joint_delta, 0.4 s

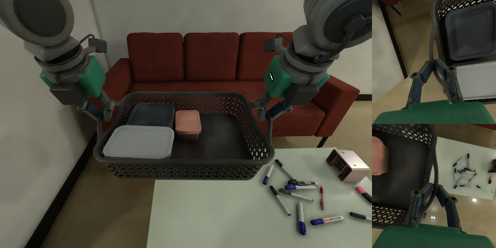R joints 142 36 59 122 106 67 -103, 449 -178 946, 37 2 -93, 0 -100 -2, 7. L joints 170 3 20 121 -24 -32 36, 449 184 945, 35 -1 -94, -1 -100 0, 6. Torso joints 136. Base. Head 0 36. Camera 130 -1 1155, 81 0 -59, 0 -100 0

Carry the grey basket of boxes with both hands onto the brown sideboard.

R501501498499500505500493 L502497497500499498502494 B498496483
